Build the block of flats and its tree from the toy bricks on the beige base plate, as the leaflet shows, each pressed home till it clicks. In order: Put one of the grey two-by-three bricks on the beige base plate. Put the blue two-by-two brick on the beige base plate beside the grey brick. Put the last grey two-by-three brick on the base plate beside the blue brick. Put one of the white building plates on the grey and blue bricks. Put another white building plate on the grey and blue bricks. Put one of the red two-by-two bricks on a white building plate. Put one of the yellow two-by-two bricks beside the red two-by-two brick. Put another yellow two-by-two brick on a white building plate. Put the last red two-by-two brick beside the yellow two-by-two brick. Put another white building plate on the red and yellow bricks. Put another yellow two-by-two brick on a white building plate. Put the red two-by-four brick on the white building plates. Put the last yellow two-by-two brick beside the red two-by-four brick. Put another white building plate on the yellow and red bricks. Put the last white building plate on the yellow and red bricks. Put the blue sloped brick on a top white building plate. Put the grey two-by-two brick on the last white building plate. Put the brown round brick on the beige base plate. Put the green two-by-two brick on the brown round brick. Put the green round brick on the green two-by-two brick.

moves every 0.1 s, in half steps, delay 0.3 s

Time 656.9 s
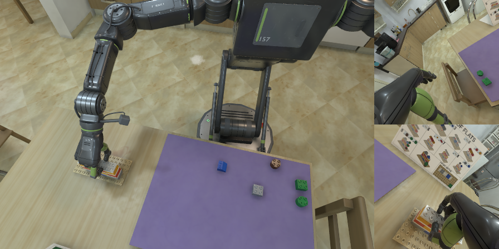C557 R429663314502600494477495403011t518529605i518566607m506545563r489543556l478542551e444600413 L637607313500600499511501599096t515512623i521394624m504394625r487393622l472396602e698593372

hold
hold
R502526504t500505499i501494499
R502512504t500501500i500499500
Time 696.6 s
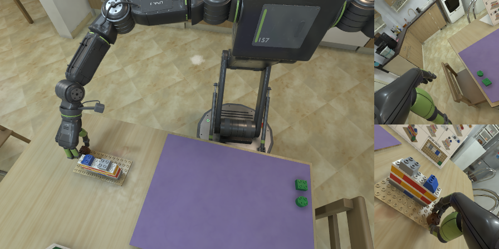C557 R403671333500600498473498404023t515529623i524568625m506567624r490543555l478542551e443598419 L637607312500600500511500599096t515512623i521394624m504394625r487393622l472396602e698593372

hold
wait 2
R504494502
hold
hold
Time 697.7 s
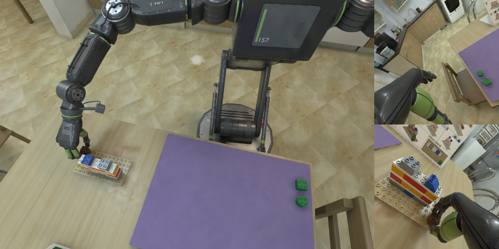C557 R403671333500600498473498404023t515529623i524568625m506567624r490543555l478542551e443598419 L637607312500600500511500599096t515512623i521394624m504394625r487393622l472396602e698593372

R502502500498500500500t502529488
hold
R502498502
R504498504
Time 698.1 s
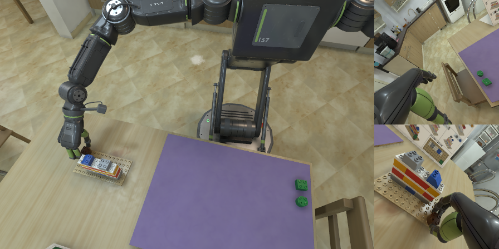C557 R403674334499600497474496403023t515529623i524568625m506567624r490543555l478542551e443599419 L637607312500600500511500599096t515512623i521394624m504394625r487393622l472396602e698593372

R504498502
R502498498
R498498500
hold
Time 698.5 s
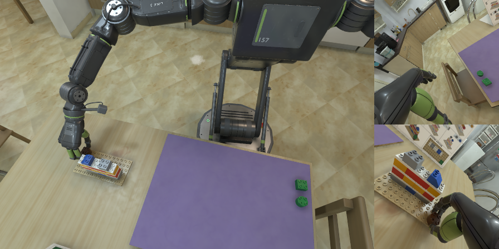C557 R403675334498600496474495404023t515529623i524568625m506567624r490543555l478542551e443599420 L637607312500600500511500599096t515512623i521394624m504394625r487393622l472396602e698593372

R500500504
R502502502
R502508502
R502514502502500500500
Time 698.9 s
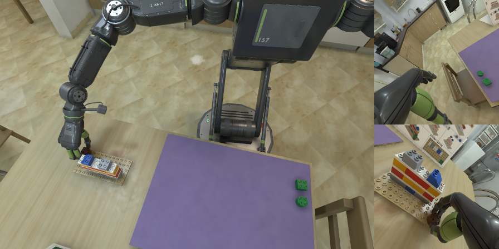C557 R403675334498600496474496403023t515529623i524568625m506567624r490543555l478542551e443599419 L637607312500600500511500599096t515512623i521394624m504394625r487393622l472396602e698593372

R502518502
R502524502504498500500
Rt503530488i498483495
R502518504t504532486
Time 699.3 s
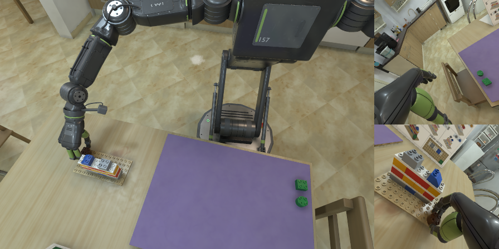C557 R403676334498600496474495404023t515529623i524568625m506567624r490543555l478542551e443600418 L637607313500600499511501599096t515512623i521394624m504394625r487393622l472396602e698593372

Rt504533486m500486495
hold
Rt503525490i498487496m500489496
R502512504t501509498i499495499m500496499
R502504504t500499500i500501500m500501500
R502500504502500500500t500497500i500503500m500503500
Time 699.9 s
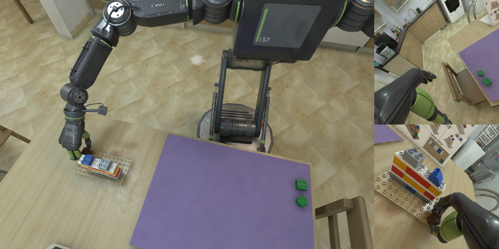C557 R403676334498600496474495404023t515529623i524568625m506567624r490543555l478542551e443600418 L637607313500600499511501599096t515512623i521394624m504394625r487393622l472396602e698593372

R502498502500500500500t500495500i500504500m500504500
R504494502t500492500i499506500m500506500r500498504l500498504
R504490502t500493501i499506501m500505501l500499503
R504480502t500496501i499502500m500501501r500498507l501498506
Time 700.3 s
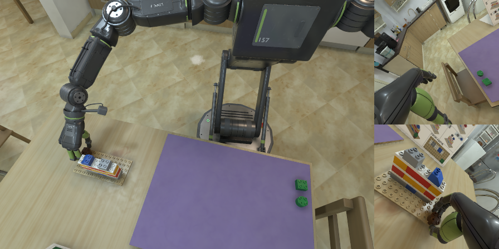C557 R403676334498600497474496403029t515527623i525570625m506570624r490543555l478542551e443599419 L637607312500600500511500599096t515512623i521394624m504394625r487393622l472396602e698593372

R509470507i500499500r500500504l501500503
R531468525i500498500r500500502l500500503
R559470539r500500502l500500502
R586480532
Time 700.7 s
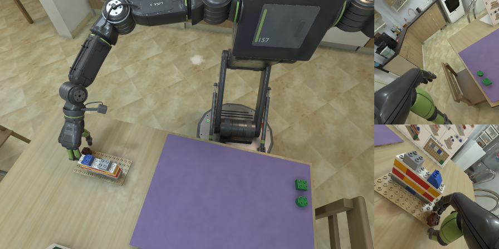C557 R404673334498600496474496403040t515519624i523575625m506574625r490541562l479540556e443598421 L637607312500600500511500599096t515512623i521394624m504394625r487393622l472396602e698593372

R603490516500498500500r500500502
R610496497r500500502l501500501
R609498485500498500500
R608496479r500499501
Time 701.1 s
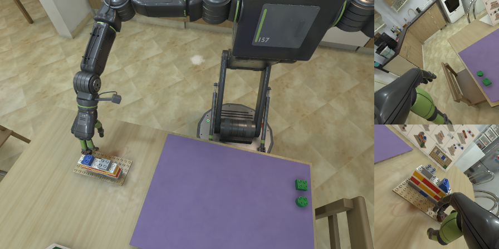C557 R418669340498600496475496403039t515519624i524574625m506573625r490541564l478540558e443594432 L637607313500600499511500599096t515512623i521394624m504394625r487393622l472396602e698593372

R608496477
R608496479
R608496479500498500500
R608496479
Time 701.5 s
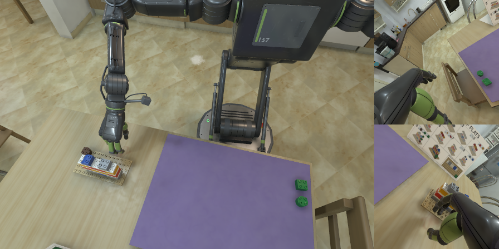C557 R442669337498600497476496403039t515519624i524574625m506573625r490540566l479540559e443594433 L637607312500600500511500599096t515512623i521394624m504394625r487393622l472396602e698593372

R608498479
R608498479e504516435
R608496479500498498500e510516428
R608494479e515516422
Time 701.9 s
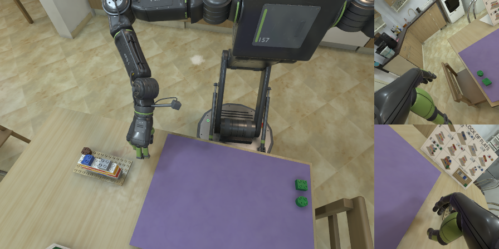C557 R466669332498600497477497403039t515519624i524574625m506573625r490540566l479540559e443596425 L637607312500600500511500599096t515512623i521394624m504394625r487393622l472396602e698593372

R609498481502498500500
R606498479
R608498479500498500500
R608496479e545520406
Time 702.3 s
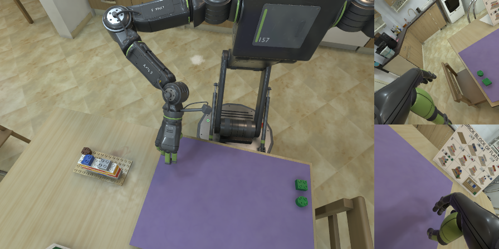C557 R490668327499600497478497402039t515519624i524574625m506573625r490540566l479540559e445600410 L637607312500600500511500599096t515512623i521394624m504394625r487393622l472396602e698593372

R607496481500498500500
R606496479500498500500
R606498479
R606498479500498500500e579518420
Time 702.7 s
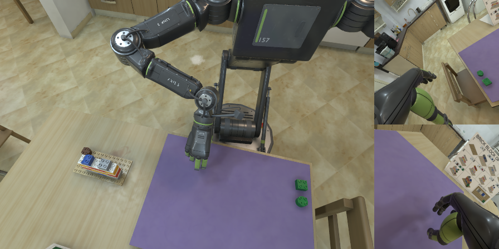C557 R514668322499600498479498402039t515519624i524574625m506573625r490540566l479540559e453606390 L637608312500600500511500599096t515512623i521394624m504394625r487393622l472396602e698593372

R609498481e584514426
R607498481500498500500e589514433
R607498481e590516443
R606496479e597508448
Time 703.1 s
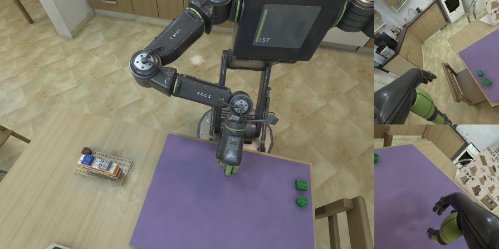C557 R538668317499600499480499402039t515519624i524574625m506573625r490540566l479540559e469611371 L637607312500600500511500599096t515512623i521394624m504394625r487393622l472396602e698593372

R606496479500498498500
R604496480
R604498480500498500500
R604498480e606500479
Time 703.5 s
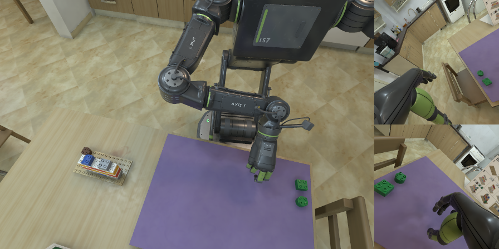C557 R562668312499600500481499402039t515519624i524574625m506573625r490540566l479540559e489613357 L637608312500600500511500599096t515512623i521394624m504394625r487393622l472396602e698593372

R599498482498498498500e601496486
R579500487498498498500
R555504491
R528504495
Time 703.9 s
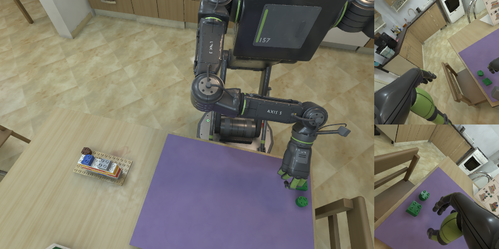C557 R585668307499600501483500402039t515519624i524574625m506573625r490540566l479540559e512615351 L637608312500600500511500599096t515512623i521394624m504394625r487393622l472396602e698593372

R508506499
hold
hold
hold
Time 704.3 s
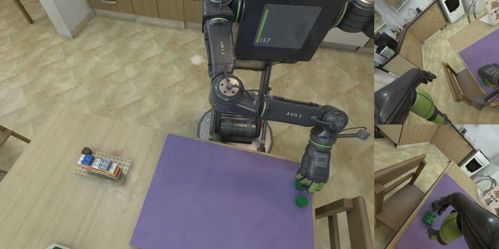C557 R596670305499600500483500401039t515519624i524574625m506573625r490540566l479540559e526615350 L637608312500600500511500599096t515512623i521394624m504394625r487393622l472396602e698593372

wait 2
R496498500
hold
R496498502
hold
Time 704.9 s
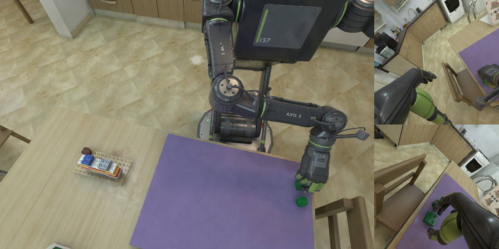C557 R596670305500600500483500401039t515519624i524574625m506573625r490540566l479540559e526616351 L637608312500600500511500599096t515512623i521394624m504394625r487393622l472396602e698593372

hold
hold
R498502496
R497508492
R499518492
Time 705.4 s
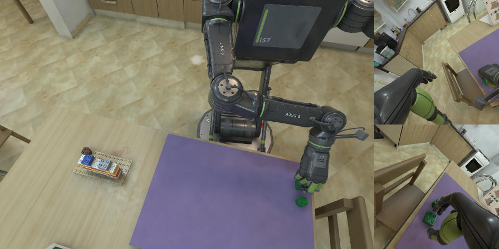C557 R596670305500600500483500401039t515519624i524574625m506573625r490540566l479540559e525616351 L637608312500600500511500599096t515512623i521394624m504394625r487393622l472396602e698593372

R499526494t500506500i500494500m500495500
R500524496t500504500i500498500m500499500
R498516500t501518496i499492498m500493498r500500498l500500499
R498506502500500500500t500504500i500495500m500496500r500500501l500499501
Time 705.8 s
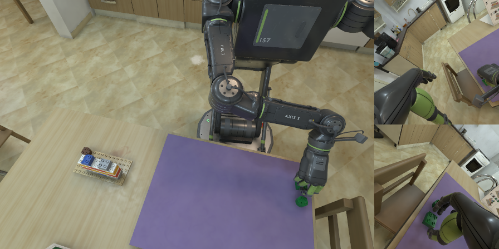C557 R595673303500600500483500401039t515519624i524574625m506573625r490540566l479540559e526617351 L637608312500600500511500599096t515512623i521394624m504394625r487393622l472396602e698593372

Rt500501500i500499500m500500501r500500501
Rt501517495i499491498m500493498r500500499l500500499
Rt504533487i498484495m500486494r500500497l501500497
Rt505541481i498480493m499482492
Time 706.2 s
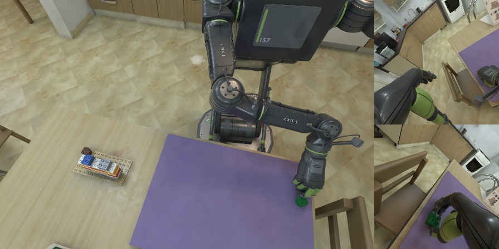C557 R595676303499600500483500401028t515526624i523570625m506569624r490540565l479539559e527619352 L637607312500600500511500599096t515512623i521394624m504394625r487393622l472396602e698593372

R498500502t505539481i498480493r500500497l501501497
R492490503t505540481i498478493m499481492r500500497l501500497
R483478506r500500497l500500498
R455476511t505539482r500500497l500500498e453486495
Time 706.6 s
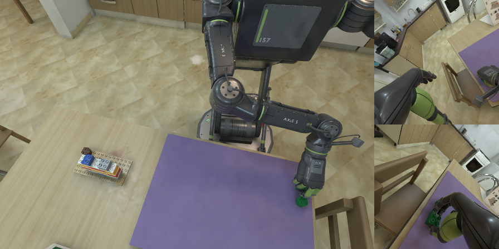C557 R595676303499600500483500401025t515528624i523568625m505568624r490540563l479539556e527619352 L637608312500600500511500599096t515512623i521394624m504394625r487393622l472396602e698593372

R423480517t504537483i497480493m500482493l500500498e425484497
R402486522t504535485i497481494m500483494r500501497l500501498
R392492525500502500500t504534486i497482494m500484494
R392494525t504533487l500501499
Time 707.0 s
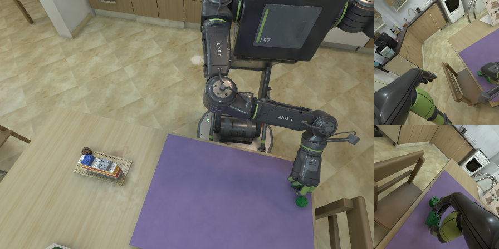C557 R586672305500600500483500401025t515528624i524568625m506568624r490540559l479539553e516616351 L637608312500600500511500599096t515512623i521394624m504394625r487393622l472396602e698593372

R394494525t503532487i498483495m499485494r499501499l500501499e401486528
R392494525502502500500t503531488
R392494525r500501499l500501499
R392494525500502500500
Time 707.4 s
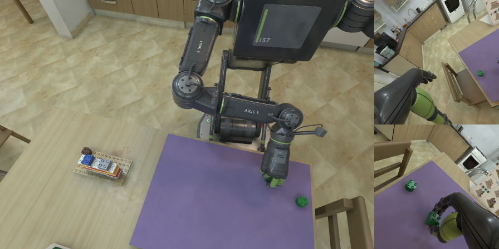C557 R566671309500600499482499402026t515528624i523568625m506568624r490541557l479540552e499616354 L637608312500600500511500599096t515512623i521394624m504394625r487393622l472396602e698593372

R392494525e410480559
R394496525t503530488i499484495r499502499e417478564
R394494523500502500500e422480572
R392494525e427478579
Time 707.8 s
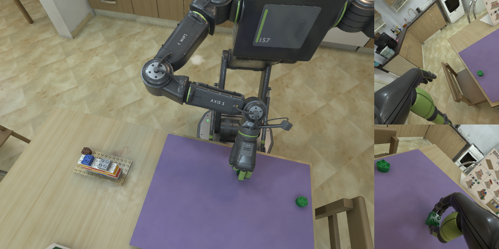C557 R542670314500600499481499402026t515528624i523568625m506568624r490542556l478542551e477613364 L637608312500600500511500599096t515512623i521394624m504394625r487393622l472396602e698593372

R392494525502502500500e431474585
R392496525502502500500e440474588
R394496523500502500500e448474589
R394494523
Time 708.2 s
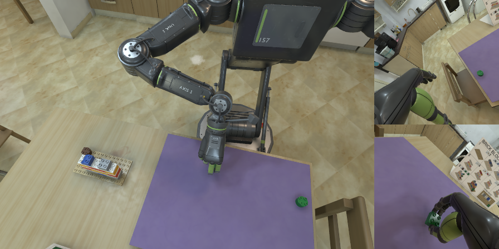C557 R515669320500600499480499402026t515528624i524568625m506568624r490543556l478542551e456607385 L637607312500600500511500599096t515512623i521394624m504394625r487393622l472396602e698593373

R394494525500502500500
R392494525
R392496523500502500500
R394496523
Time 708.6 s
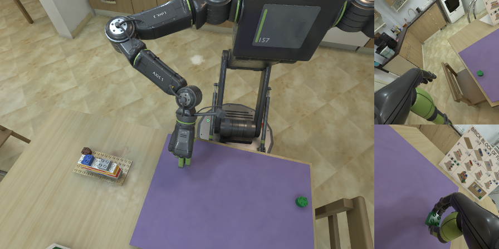C557 R495668324500600499479499402026t515528624i524568625m506568624r490543556l478542551e448603400 L637608312500600500511500599096t515512623i521394624m504394625r487393622l472396602e698593372

R394494525500502500500
R394494525
R394494523498502500500
R394494523
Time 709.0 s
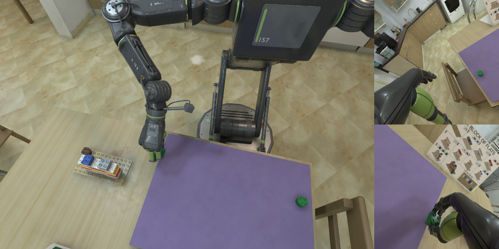C557 R471668330500600498478498403026t515528624i524568625m506568624r490543556l478542551e443598418 L637607312500600500511500599096t515512623i521394624m504394625r487393622l472396602e698593372

R394494525500502500500
R396494524
R396494522500502500500
R394496521
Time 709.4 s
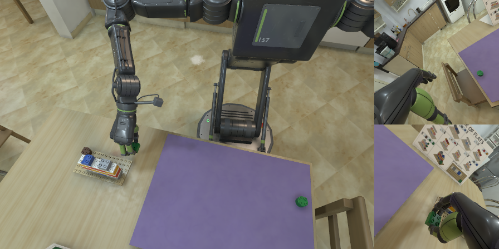C557 R447667335500600497476497403026t515528624i524568625m506568624r490543556l478542551e443594430 L637607312500600500511500599096t515512623i521394624m504394625r487393622l472396602e698593372

R393494519500502502500
R399494498
R407498477
R430502468498500500500
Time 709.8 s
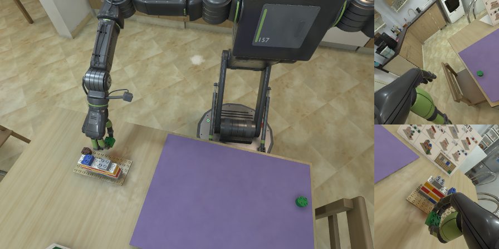C557 R423666340500600497475497403026t515528624i524568625m506568624r490543556l478542551e443593434 L637607312500600500511500599096t515512623i521394624m504394625r487393622l472396602e698593372

R454506471
R478506482e500504468
R493504493
hold
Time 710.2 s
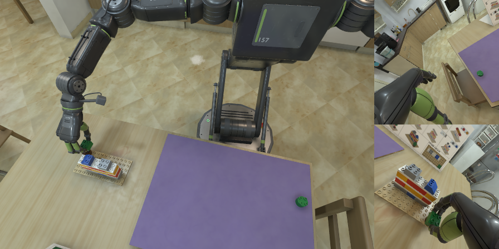C557 R404666335500600496474496404026t515528624i524568625m506568624r490543556l478542551e443596425 L637607312500600500511500599096t515512623i521394624m504394625r487393622l472396602e698593372

hold
hold
hold
hold
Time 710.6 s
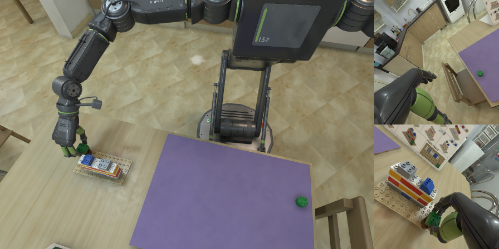C557 R402667333500600496474496404026t515528624i524568625m506568624r490543556l478542551e443597421 L637607312500600500511500599096t515512623i521394624m504394625r487393622l472396602e698593372

R504498502
hold
R504496502
hold
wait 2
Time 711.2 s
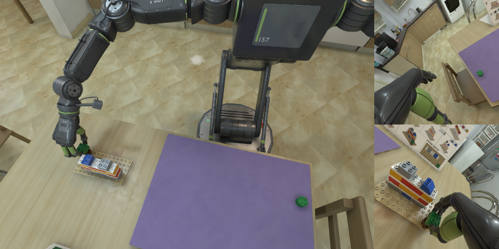C557 R403667333500600496474496404026t515528624i524568625m506568624r490543556l478542551e443597421 L637607312500600500511500599096t515512623i521394624m504394625r487393622l472396602e698593372

R502502502502500502500
R502506504502500504500
R502508504
R502506502
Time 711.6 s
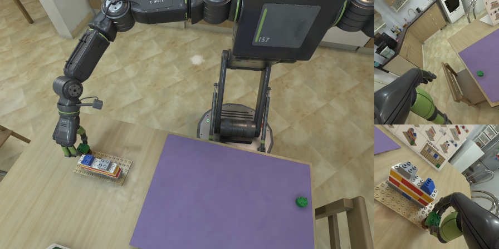C557 R403667333499600496474496404026t515528624i524568625m506568624r490543556l478542551e443597421 L637607312500600500511500599096t515512623i521394624m504394625r487393622l472396602e698593372

hold
R502500502
hold
R504498504
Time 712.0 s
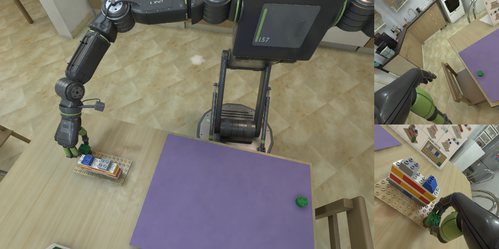C557 R403670333498600497474497404026t515528624i524568625m506568624r490543556l478542551e443597421 L637607312500600500511500599096t515512623i521394624m504394625r487393622l472396602e698593372

R502498502
R500498498
hold
R498498502
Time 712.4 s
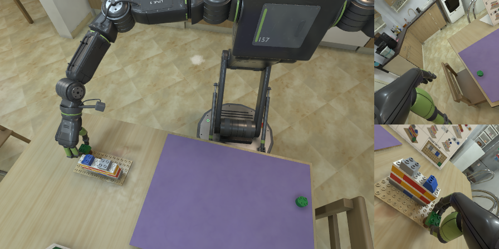C557 R403670334498600497474497404026t515528624i524568625m506568624r490543556l478542551e443597421 L637607312500600500511500599096t515512623i521394624m504394625r487393622l472396602e698593372

R500500504
R502502504
R502508502t504531488i498483495m500484494
R502514502
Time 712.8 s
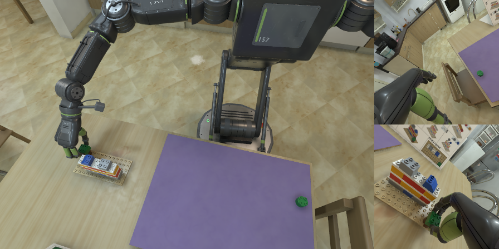C557 R403670333498600497474497404026t515528624i524568625m506568624r490543556l478542551e443597420 L637607312500600500511500599096t515512623i521394624m504394625r487393622l472396602e698593372

R502518502
R502524502
R502520502504498500500
R502518504504498500500i498484495m499486495
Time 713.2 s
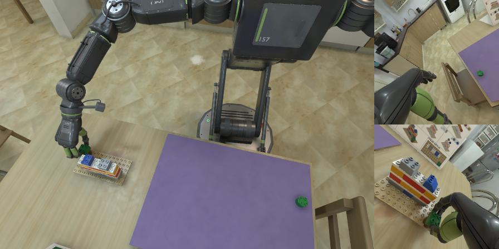C557 R403670333498600496473496404026t515528624i524568625m507568624r490543556l478542551e443598420 L637607313500600499511501599096t515512623i521394624m504394625r487393622l472396602e698593372

hold
hold
R502512502t502517495i499492498m500492498
R502504502t501500500i500500501m500499500
R502500502t500498500i500502500m500502500
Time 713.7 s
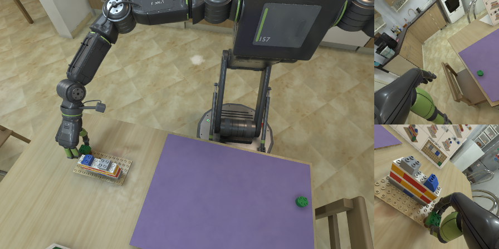C557 R403671333498600497474496404025t515528624i524568625m506568624r490543556l478542551e443598419 L637607313500600499511501599096t515512623i521394624m504394625r487393622l472396602e698593372

R502498502500500500500t500496500i500504500m500504500
R502496504t500493500i500506499m500506500r500499502l500499501
R502490504t500493500i500505500r501496503l501497503
R504480502t500496500i500501500m500501500r500499505l501498505
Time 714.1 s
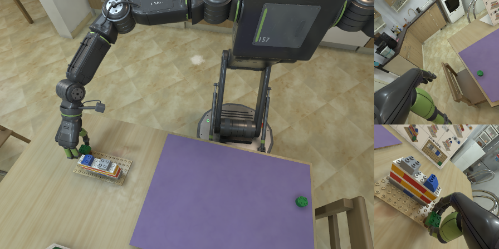C557 R403671333498600498474497403029t515526624i524570626m506570625r490543556l478542551e443598420 L637607312500600500511500599096t515512623i521394624m504394625r487393622l472396602e698593372

R511470505t500499500r500499504
R533466522t500501500r500501505l500500502
R559468537l500500502
R584480532r500500503
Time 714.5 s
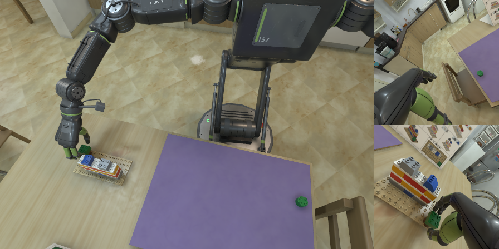C557 R403669334498600497474497404041t515519624i524575625m506575625r490540559l479539554e443597421 L637607312500600500511500599096t515512623i521394624m504394625r487393622l472396602e698593372

R602492514r500500502l500500502
R610500491
R608500475502498500500r500499501l501500502
R607500469r500499501
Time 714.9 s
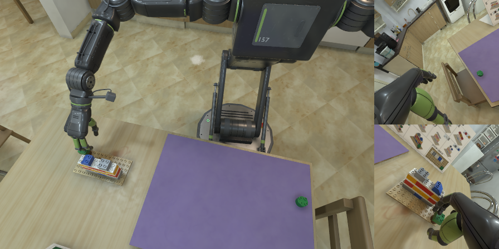C557 R415664339497600497474497404039t515520624i524574625m506574625r490541564l478539557e443593433 L637607312500600500511500599096t515512623i521394624m504394625r487393622l472396602e698593372

R605500472500498498500
R607500471
R605498472
R605498472500498500500
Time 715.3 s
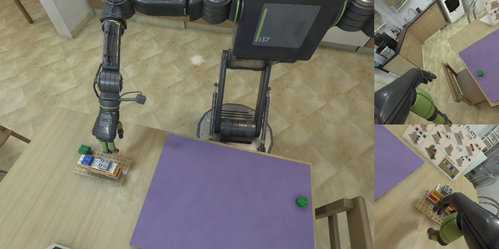C557 R438664335497600498475498403039t515520624i524574625m506574625r490540566l479539559e443593432 L637607312500600500511500599096t515512623i521394624m504394625r487393622l472396602e698593372

R605500472e504512435
R607500471e508510429
R605498470500498500500
R605500472
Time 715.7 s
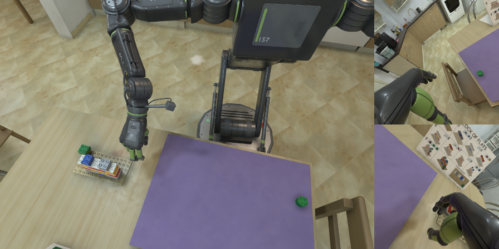C557 R462665328498600498477498403039t515520624i524574625m506574625r490540566l479539559e443596423 L637607312500600500511500599096t515512623i521394624m504394625r487393622l472396602e698593372

R605500472
R606500474500498500500
R605500472e542518411
R605500472500498500500e548510410
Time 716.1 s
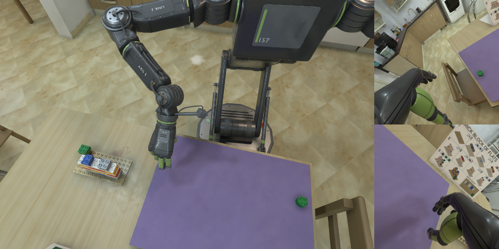C557 R485665321498600499478498403039t515520624i524574625m506574625r490540566l479539559e446600406 L637607312500600500511500599096t515512623i521394624m504394625r487393622l472396602e698594372

R605500472
R605500472500498498500
R603500472
R604500474500498500500e578512424
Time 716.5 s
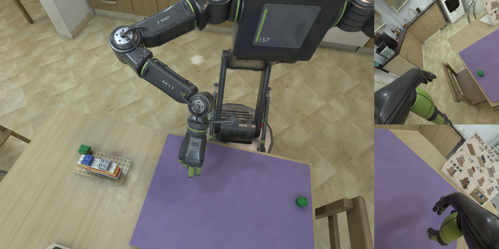C557 R509666315499600499479499402039t515520624i524574625m506574625r490540566l479539559e455603386 L637607312500600500511500599096t515512623i521394624m504394625r487393622l472396602e698593372

R606500474
R605498472498498500500
R605500472
R603500472500498500500e595504451
